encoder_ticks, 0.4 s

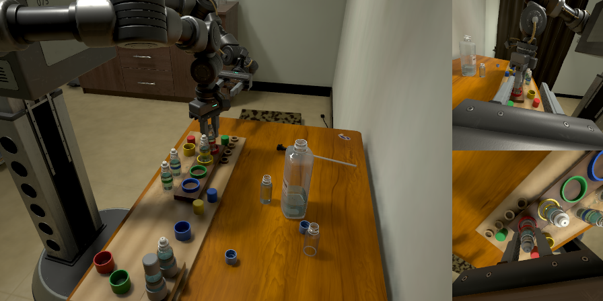R joints 94 -13 -114 78 -67 9 28, 478 72 79, 0 0 -100, -43 -90 0, 30. L joints 64 58 -103 90 9 62 -120, 474 221 159, -8 -100 0, -100 8 0, 52. Torso joints 704. Base. Camera 794 -728 590, -26 79 -55, 95 31 -2
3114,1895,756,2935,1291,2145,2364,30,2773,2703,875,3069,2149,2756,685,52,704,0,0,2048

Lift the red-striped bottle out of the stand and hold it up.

3118,1895,760,2937,1288,2148,2365,24,2773,2703,874,3069,2149,2755,685,52,704,0,0,2048
